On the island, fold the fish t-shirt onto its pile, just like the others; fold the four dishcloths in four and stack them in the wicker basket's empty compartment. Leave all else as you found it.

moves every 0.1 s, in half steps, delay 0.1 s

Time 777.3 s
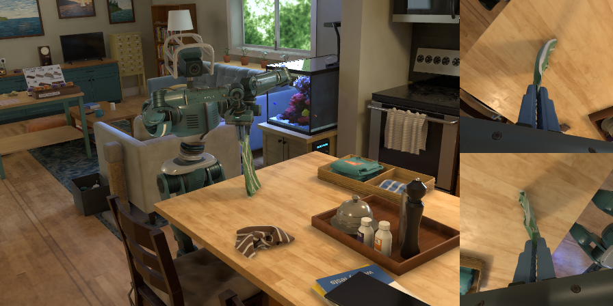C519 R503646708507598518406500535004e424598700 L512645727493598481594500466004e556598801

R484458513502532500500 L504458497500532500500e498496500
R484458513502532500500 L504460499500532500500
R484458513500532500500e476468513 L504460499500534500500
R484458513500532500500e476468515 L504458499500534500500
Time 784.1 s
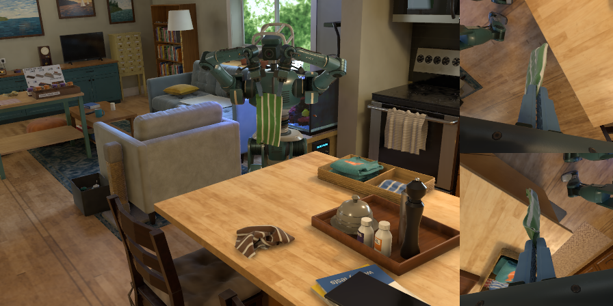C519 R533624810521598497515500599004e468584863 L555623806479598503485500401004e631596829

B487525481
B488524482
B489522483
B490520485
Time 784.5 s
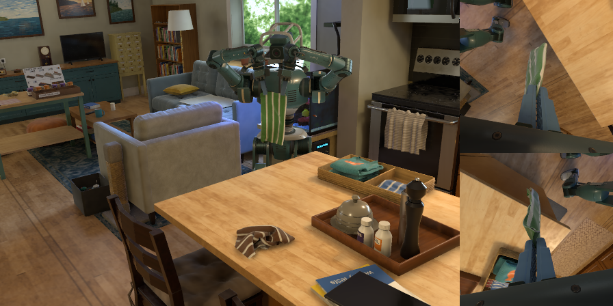C519 R538624816521598496520500598004e476584872 L560623810480598504480500402004e638596829

B491518486
B491516487
B492514489
B494512491
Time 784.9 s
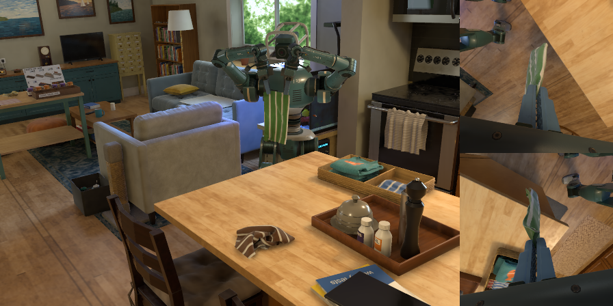C519 R542624819521598495524500597004e482584878 L564623813480598505476500403004e642596829

B495510492
B496508494
B497506496
B498504497
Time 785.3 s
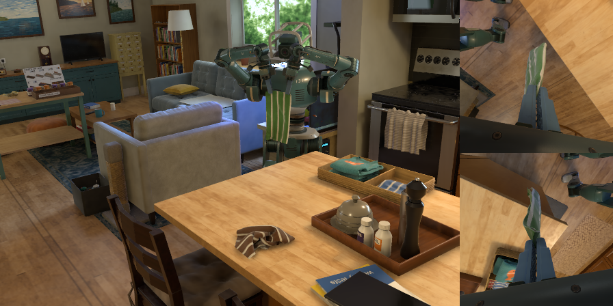C519 R544624821521598495526500597004e486584881 L566623814480598506474500403004e644596828

B499502498
B499502499
B499504497
B498508494
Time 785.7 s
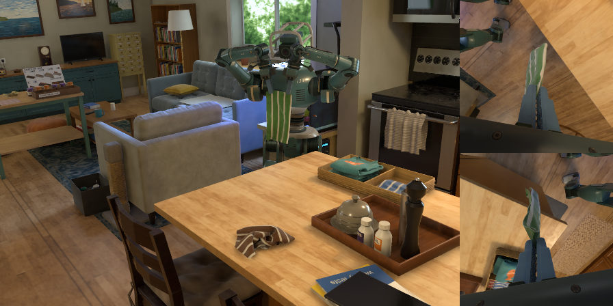C519 R545624821521598494527500596004e487584882 L566623814480598506473500404004e645596828

B497513491
B496517489
B495520487
R500500500500500502500 B494522484
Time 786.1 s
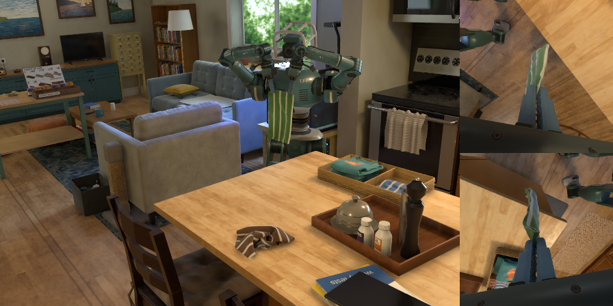C519 R549624822521598494530500595004e493584884 L570623815480598506470500405004e649596826

B494525482
B493529480
R502500500 B493531478
B492533477
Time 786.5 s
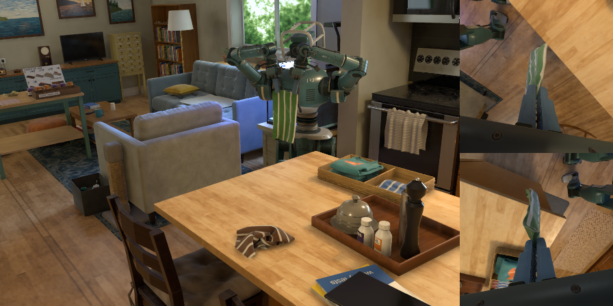C519 R555624824519598493535500593004e503584890 L576623815481598508464500407004e656596821

B492535476
B492536474
B492537474
B491538473
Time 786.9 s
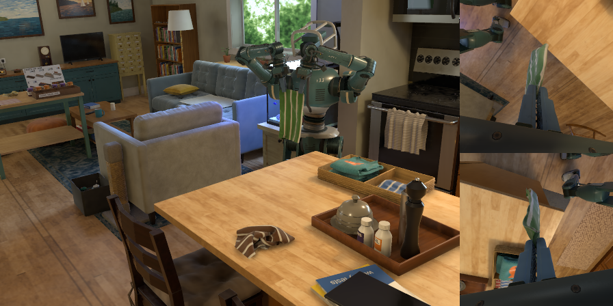C519 R564624826519598491543500590004e517584895 L584623815481598509457500410004e664596815

B491538473
B491537474
B491537475
B492536475
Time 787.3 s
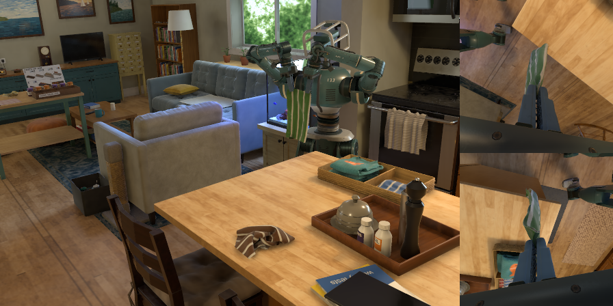C519 R573624827518598490550500587004e533584900 L592623815482598511450500413004e672596808

B492534475
B493532477
B493531479
B493528480
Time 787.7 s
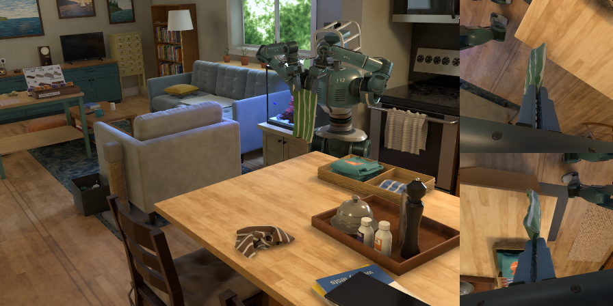C519 R581624827517598488556500583004e546584902 L600623814483598512444500417004e679596801

B494525482
B495522485
B496519487
B496515489
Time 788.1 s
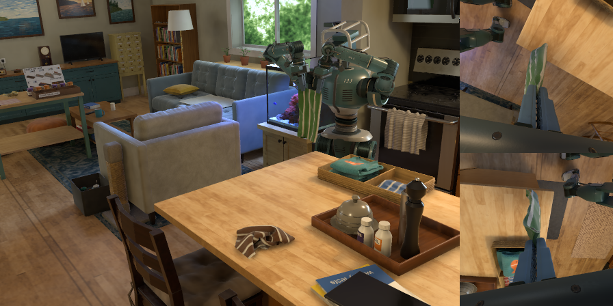C519 R587624827517598488560500580004e555584904 L605623812483598513440500420004e683596796

B497511492
B498507495
hold
B500501500
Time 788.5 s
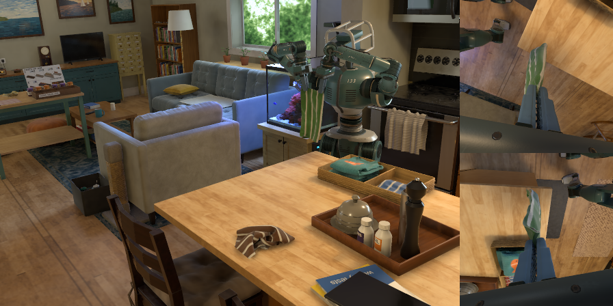C519 R589624827516598487561500579004e559584904 L606623812484598513439500421004e684596794

B500502500
B501505499
B501507498
B501509498
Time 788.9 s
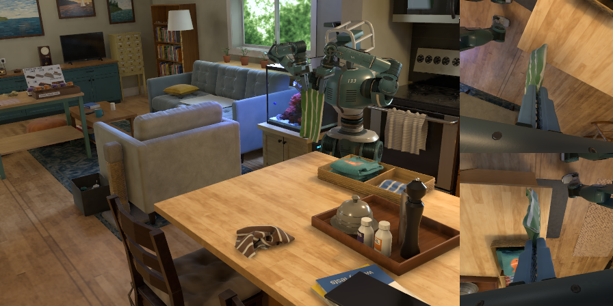C519 R590624826516598487562500579004e560584903 L607623811484598513438500421004e685596793

B502511498
B502514497
B502516497
B503518496
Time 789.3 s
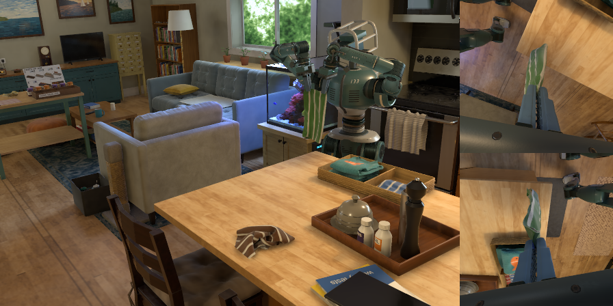C519 R593624822516598487562500578004e564584900 L610623807484598513438500422004e688596789

B504519496
B503521496
B503523496
B504525495
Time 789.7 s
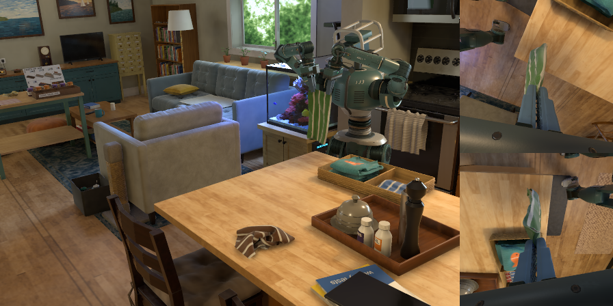C519 R599624816516598487563500578004e570584894 L616623801484598513437500423004e693596781

B505526494
B505528494
B505530494
B505531494
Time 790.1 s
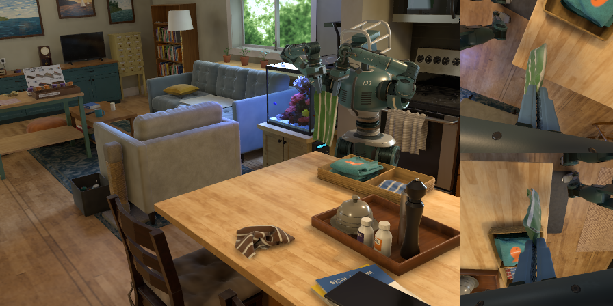C519 R605624808516598487565500576004e578584887 L622623793484598514435500424004e699596772

B505532493
B505534493
B505535493
B506536493
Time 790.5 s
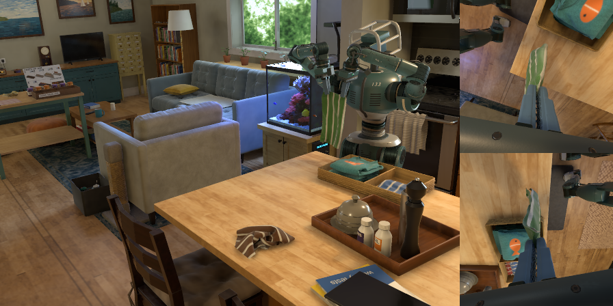C519 R614624798516598486566500575004e588584877 L630623782484598514434500425004e707596760

B506536492
B506537492
B506538492
B507539492
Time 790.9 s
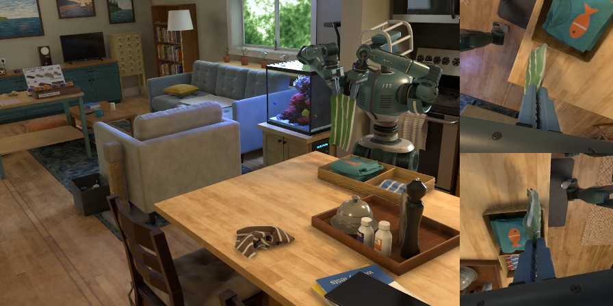C519 R622624787515598486568500573004e599584867 L638623771485598514432500427004e714596747

B507539492
B506539492
B506539492
B507540492
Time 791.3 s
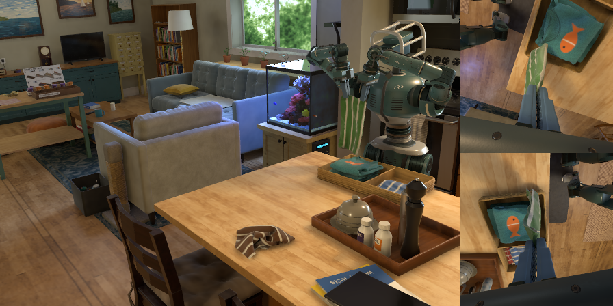C519 R631624775515598486570500572004e610584855 L647623759485598515430500428004e722596732

B507540492
B506539492
B506539492
B506539492
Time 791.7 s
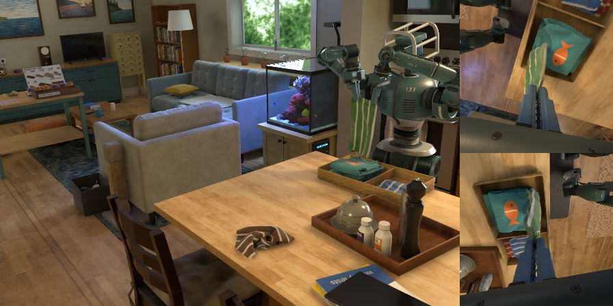C519 R640624763515598485572500570004e621584844 L655623746486598515428500430004e730596718

B506538492
B506537493
B506537493
B506536493
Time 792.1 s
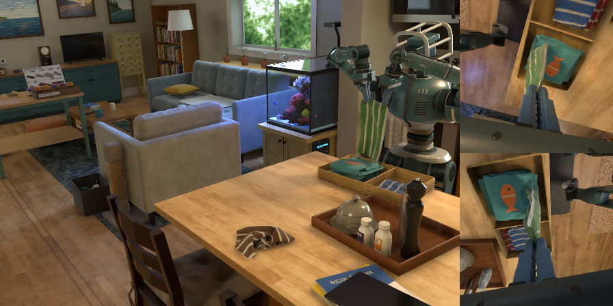C519 R648624751514598485573500568004e631584832 L663623733486598515427500432004e737596703

B506535493
B506534493
B505532493
B505531493
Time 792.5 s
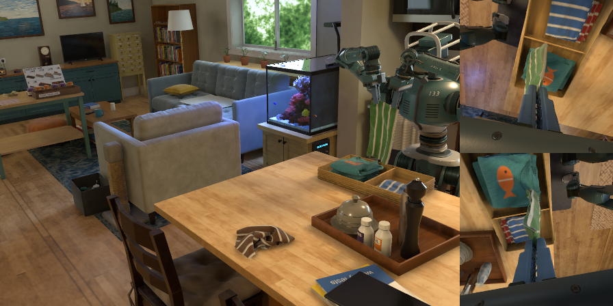C519 R655624739514598485575500567004e639584821 L670623722486598516425500434004e743596691

B505530494
B505529494
B504527494
B504525495
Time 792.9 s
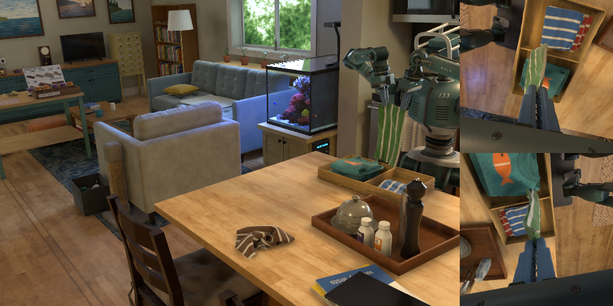C519 R661624730514598484576500565004e647584812 L675623712487598516424500435004e748596680

B504523496
B504522496
B503520496
B503518496
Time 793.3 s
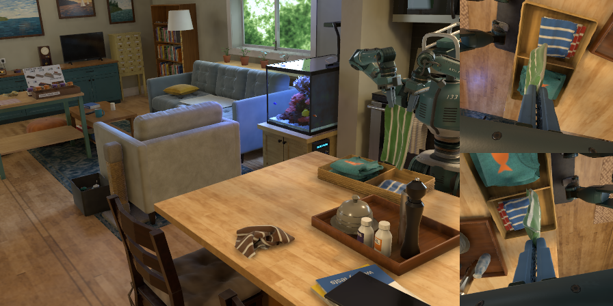C519 R665624723513598484577500564004e652584805 L679623705487598516423500436004e751596671

B502516496
B502514497
B502512498
B502510498
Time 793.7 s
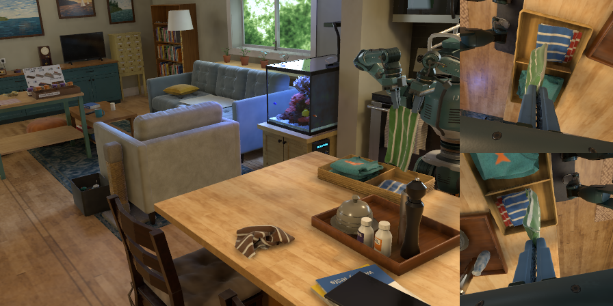C519 R668624718513598484577500563004e656584801 L682623700487598516423500437004e754596665

B501507498
B501505499
B501503500
hold
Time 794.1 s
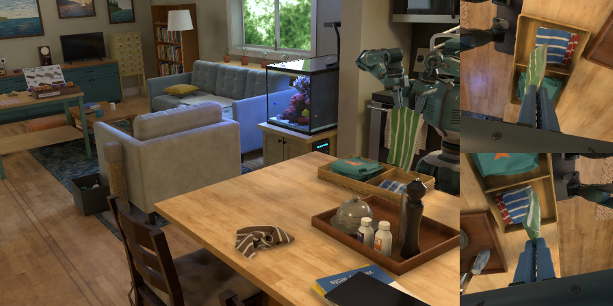C519 R669624716513598484578500563004e657584799 L683623698487598516422500437004e754596663

hold
hold
hold
hold
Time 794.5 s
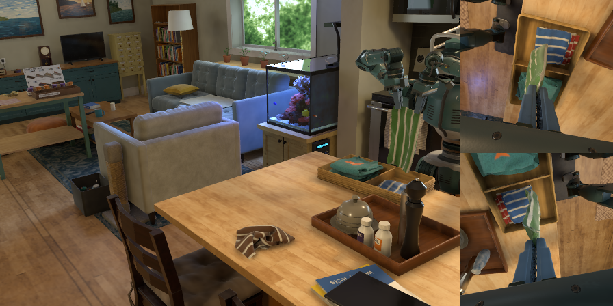C519 R669624716513598484578500563004e657584799 L683623698487598516422500437004e754596663

hold
hold
hold
hold
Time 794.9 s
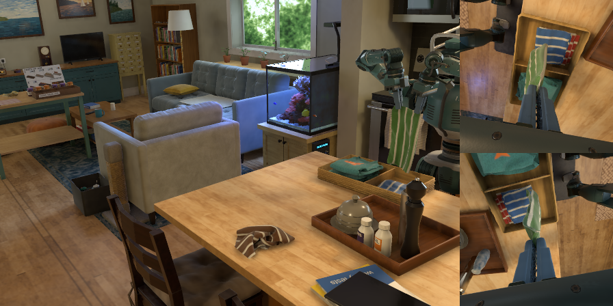C519 R669624716513598484578500563004e657584799 L683623698487598516422500437004e754596663

hold
R489500484 L489500486
R477500468 L480498471
R472502461500498500500 L475500464500498500500
R472502461 L475500464
